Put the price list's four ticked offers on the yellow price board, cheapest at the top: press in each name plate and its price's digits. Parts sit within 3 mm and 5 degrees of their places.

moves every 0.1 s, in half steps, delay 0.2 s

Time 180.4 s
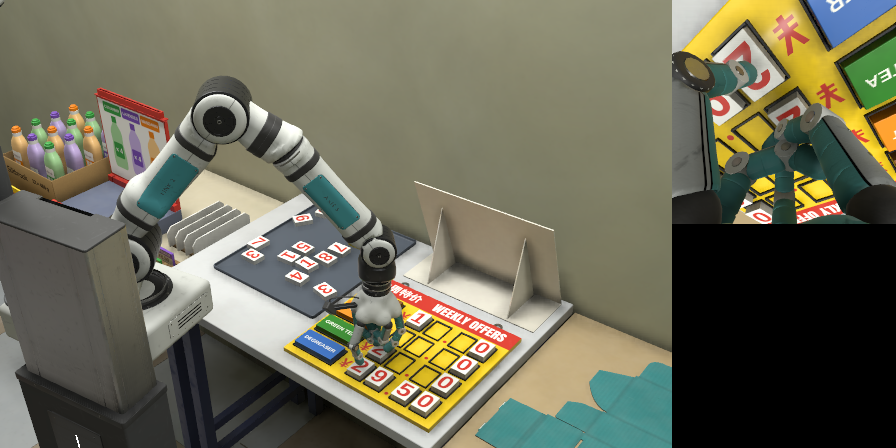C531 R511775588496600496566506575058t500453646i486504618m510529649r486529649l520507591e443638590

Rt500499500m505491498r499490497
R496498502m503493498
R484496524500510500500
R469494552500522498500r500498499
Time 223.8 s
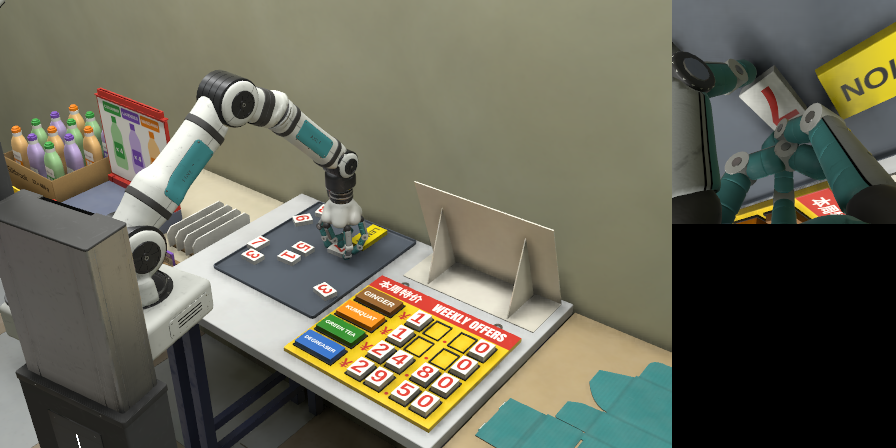C531 R495783693500600500578500438051t500451647i486504617m515521647r485521647l520507591e439654638

hold
Rt500504499m499498499r502497499
Rt500506498m499497499r502496499
Rt500509498m499496499r502495499
Rt500510497m498495498r503495498
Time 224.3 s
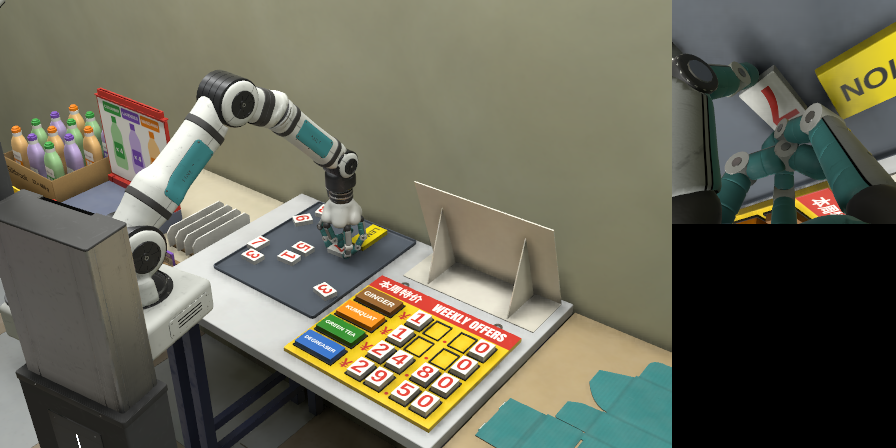C531 R495783693500600500578500438043t500454646i486504617m512517647r488517647l520507591e439654638

Rt500511497m498494498r503494497
Rt500511497r503493496
hold
hold
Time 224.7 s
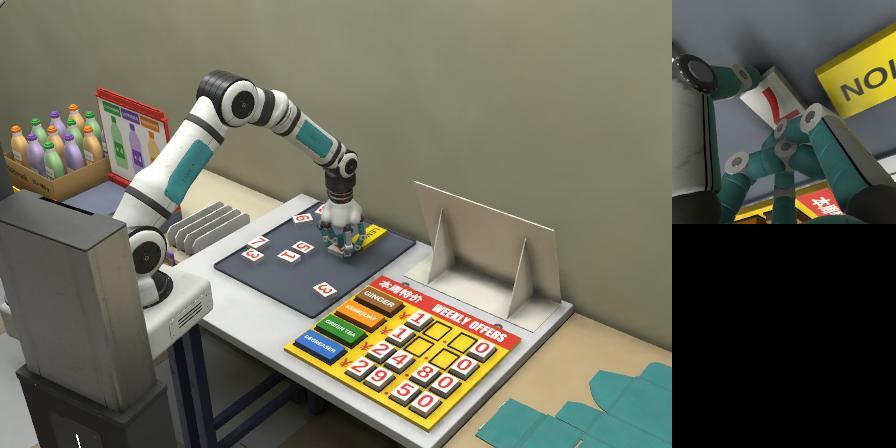C531 R495783693500600500578500438042t500456646i486504617m512517647r488518647l520507591e439654638

R501472494500496500500
R506446483500490500500
R521448454500480500500
R538468420500470500500
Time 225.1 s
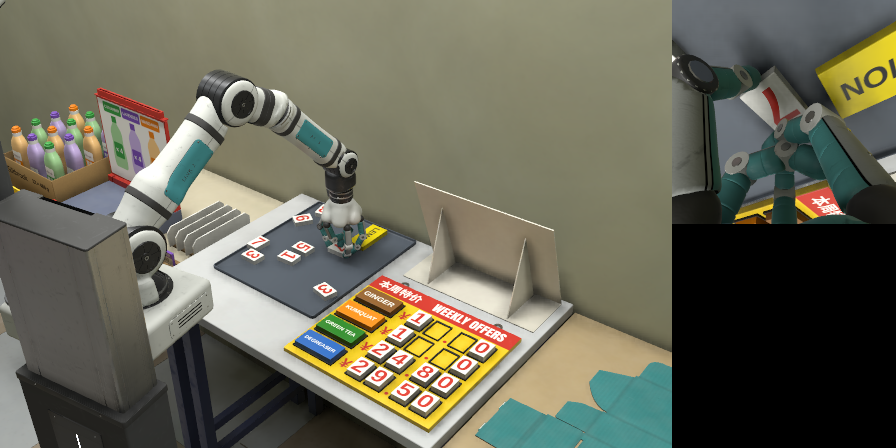C531 R495779693500600500580500440042t500456646i486504617m512517647r488517647l520507591e438651636

R547486396500462500500
R551496388500454500500
R552500386500448500500
R552498386500444498500
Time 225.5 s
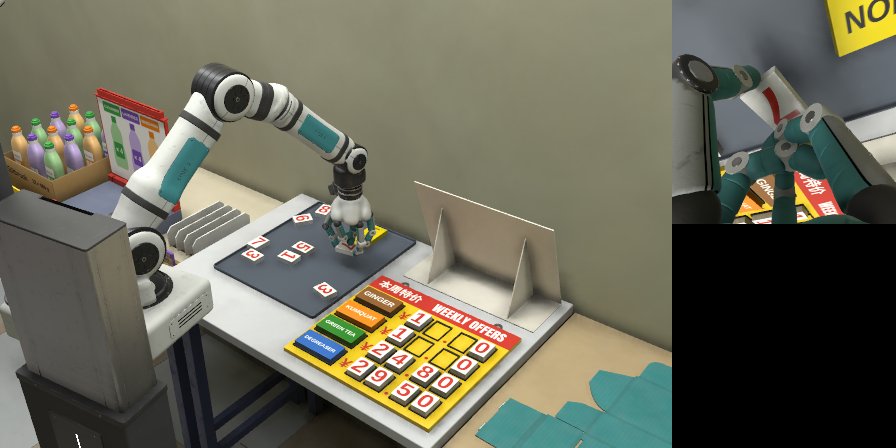C531 R504773672500600500593500464042t500456646i486504617m512517647r488517647l520507591e440646625

R552498386500440498500
R552500386500440498500
R552500386500440498500
R550498386500440498500
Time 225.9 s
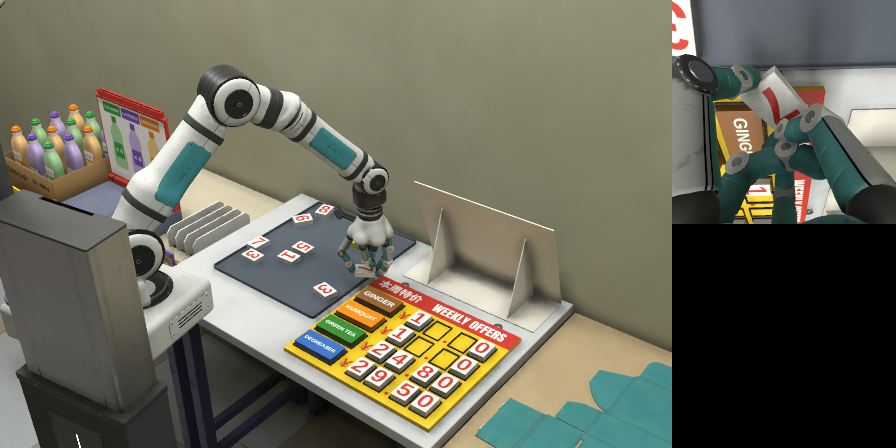C531 R514773651500600501600500501042t500456646i486504617m512517647r488517647l520507591e445644614

R550498386500440498500
R551500388498442496500
R549500392498448496500
R546498399500456498500
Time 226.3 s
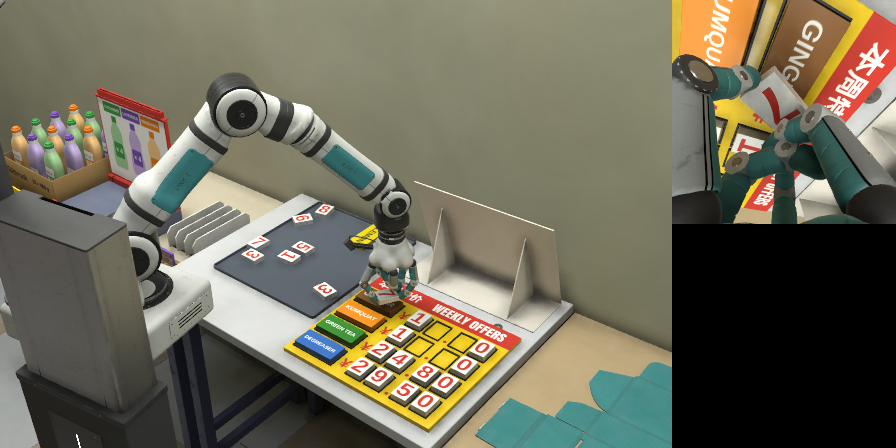C531 R525774626501600502590498543042t500456646i486504617m512517647r488517647l520507591e450645604

R539500409500464498500
R532504424498472498500
R522512445498480498500
R514516464500486498500
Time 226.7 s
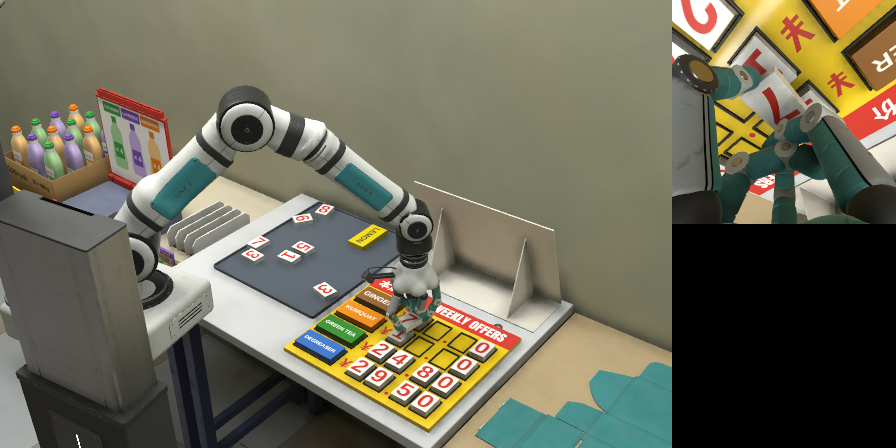C531 R535774605502600503573497569042t500456646i486504617m512517647r488517647l520507591e455649595

R506512483
R501502494
R498498500498500500500
hold
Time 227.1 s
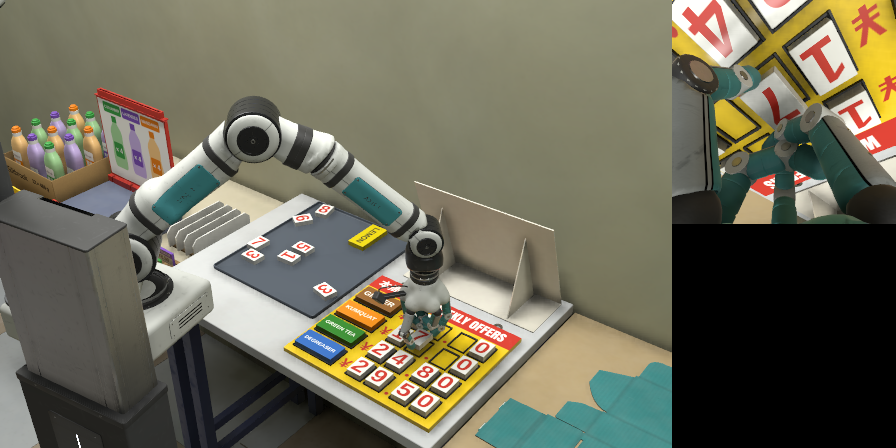C531 R538777599502600503567497575042t500456646i486504617m512517647r488517647l520507591e457651593

hold
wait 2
R496498500
hold
R496496500
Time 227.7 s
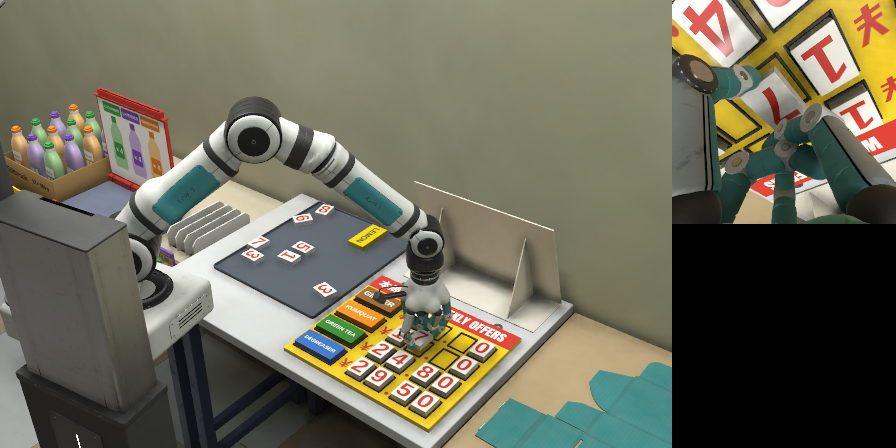C531 R538777599502600502567497575042t500456646i486504617m512517647r488517647l520507591e457651593

hold
hold
hold
R498504498502500500500
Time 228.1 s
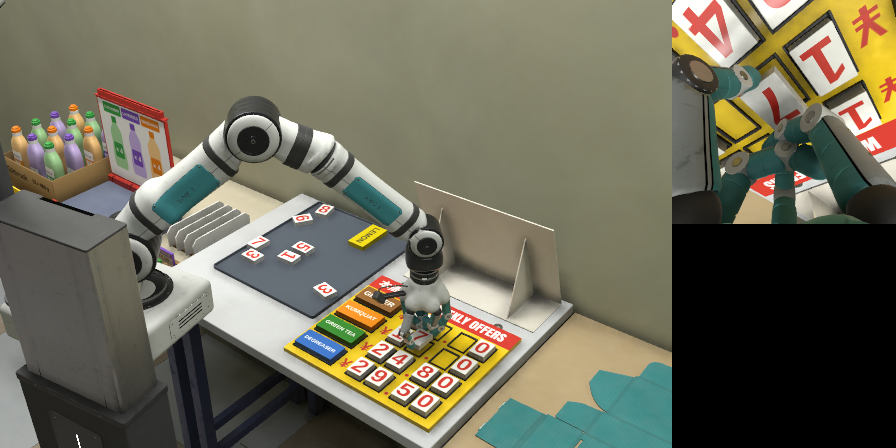C531 R538777599502600502567497575042t500456646i486504617m512517647r488517647l520507591e457651593

R498512498
R498514498502500502500
R498510500
R498504500
hold
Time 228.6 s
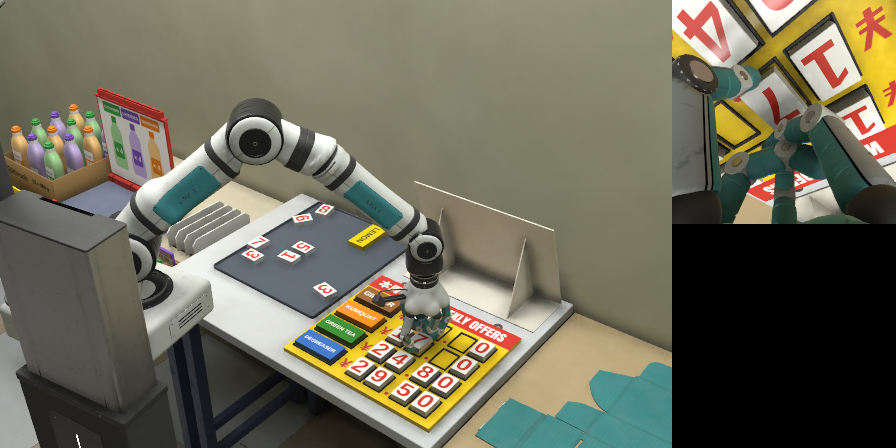C531 R537780599501600503567497575042t500456646i486504617m512517647r488517647l520507591e458652593

hold
Rt500494500m503505500r497504500
Rt500491500m505507500r495507500
Rt500488500m507510500r493510500
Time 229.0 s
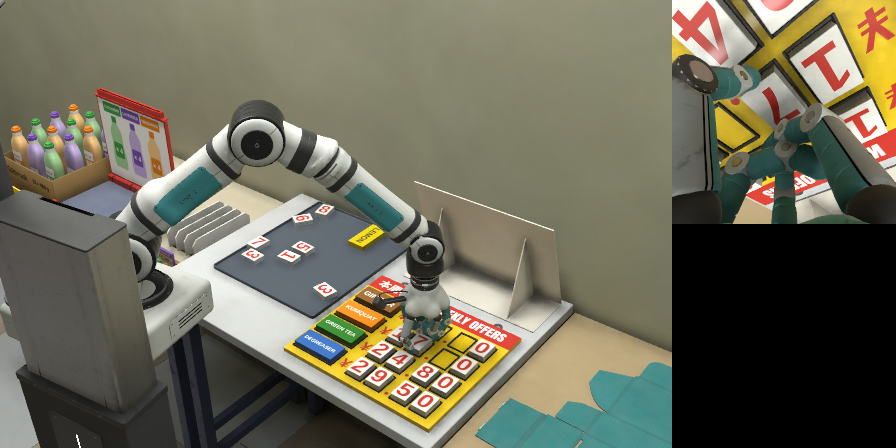C531 R537780599501600503567497575045t500454646i486504617m513519647r488519647l520507591e458653593

Rt500494500m504505500r496505500
Rt500498500m500499500r500499500
Rt500501501m498496500r502496500
Rt500504501m497496500
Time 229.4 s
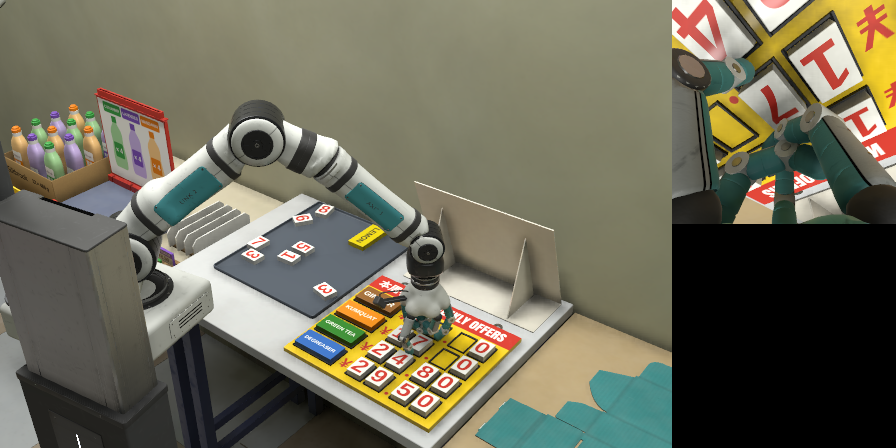C531 R538780599501600503567497575058t500449646i486504617m518525647r483525647l520507591e458653593

Rt500507501r502498500
Rt500507500
Rt500501500
Rt500496499r499500500
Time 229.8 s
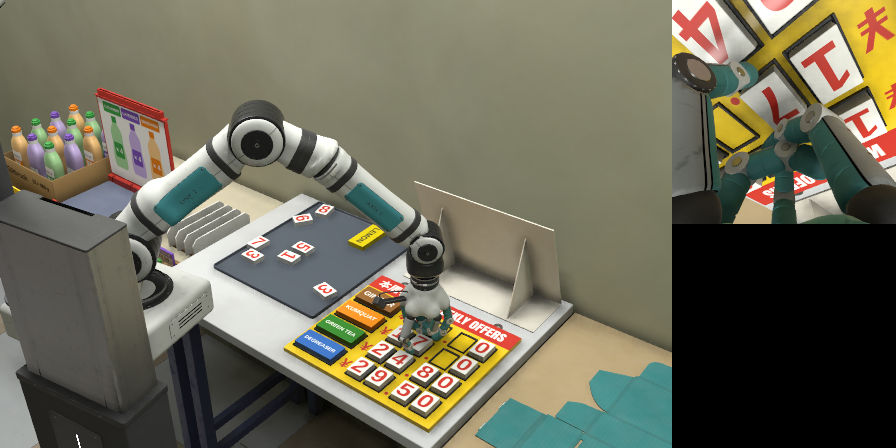C531 R537780599501600503567497575048t500455647i486504617m515521647r486521647l520507591e458653593

R498498500t500494499r499500500
R498494500
R498476500496500502500t500499500
R494458497492500505500t500501501m501500500
R477466476491500507500
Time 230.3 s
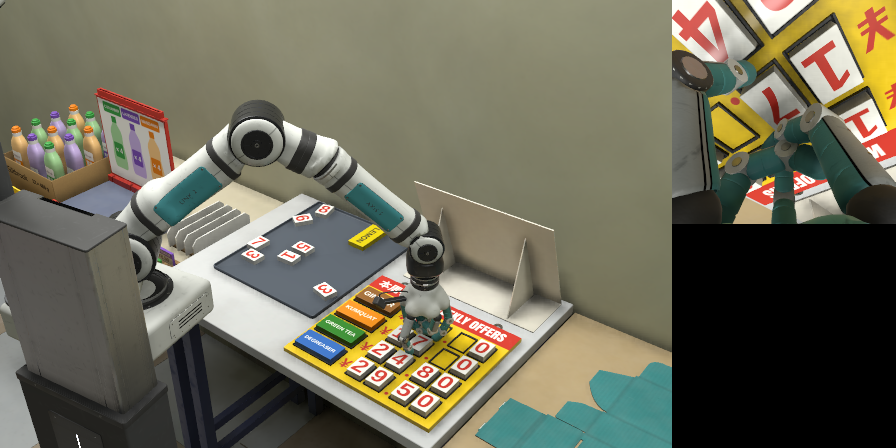C531 R537779599501600503567497575052t500450646i486504617m515521647r485521647l520507591e458652593

R459490458491500507500
R468512465492500505500
R487526487
R496540498
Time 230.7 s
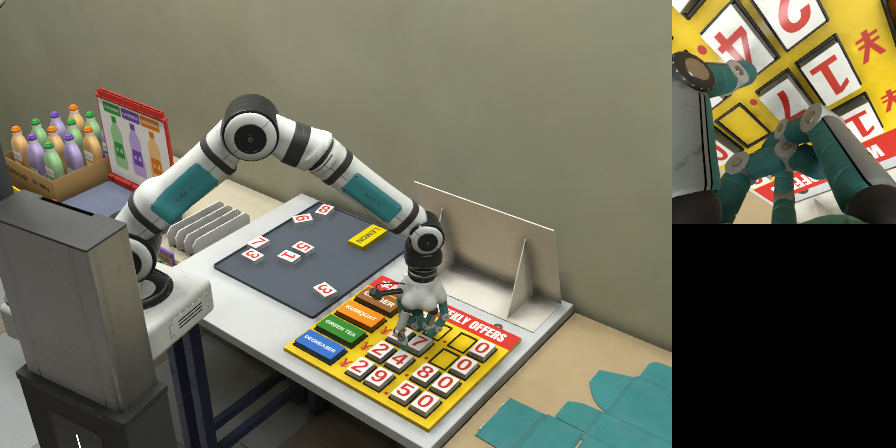C531 R532775593496600497567505575051t500451647i486504617m516521647r485521647l520507591e455649592

R498542500m500501500
R494542499m499506502r499505502
R491532495m498512505r498511505
R491502495m495516505r499514506
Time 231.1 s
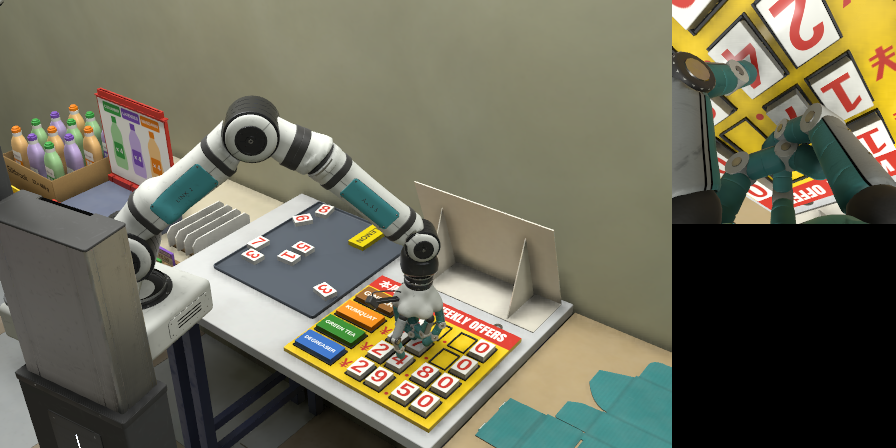C531 R533778594498600497566504575047t500451647i486504617m517516643r485516644l520507591e457651592

R491474495m492517505r500516506
R496472498m493516504r501516505
R498482502m500501501r500503501
Rt500499500m505492499r499493498
